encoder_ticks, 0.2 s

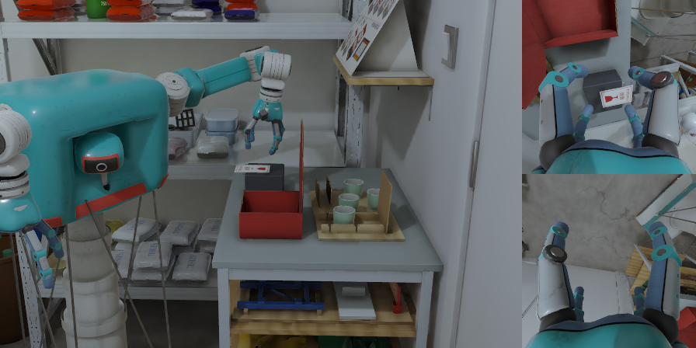R joints 50 87 -29 108 -83 103 125, 407 -437 174, 0 0 -100, 0 100 0, 126, tips 0 -73 123, 72 0 123, 0 72 123, -72 0 123. L joints 57 95 -37 128 -65 100 -57, 304 363 181, -18 -4 -98, -31 -94 9, 75, tips 0 43 123, 46 0 123, 0 -46 123, -46 0 123. Torso joints 353. Base. Camera 1210 -908 608, -55 77 -31, 81 58 0
2617,3038,1715,3276,1107,3218,3467,126,0,-73,123,72,0,123,0,72,123,-72,0,123,2701,3125,1623,3499,1314,3183,1400,75,0,43,123,46,0,123,0,-46,123,-46,0,123,353,0,0,2048

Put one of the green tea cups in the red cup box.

2617,3037,1715,3276,1107,3218,3467,126,0,-73,123,72,0,123,0,72,123,-72,0,123,2665,3184,1614,3457,1249,3210,1335,66,0,39,123,40,0,123,0,-40,123,-40,0,123,353,0,0,2048
